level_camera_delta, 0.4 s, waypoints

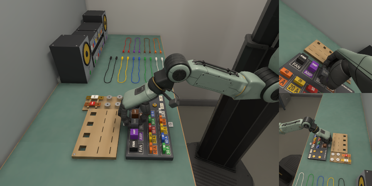R -10 480 413, -2 100 0, -100 -2 3, 22, tips 19 35 148, 31 76 150, 8 77 149, -13 52 67. Base. Camera 525, 1 63 77, 100 -2 0

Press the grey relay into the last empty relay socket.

R500500500500499500502t500499500i500501500m500501500r500500500 B500500500
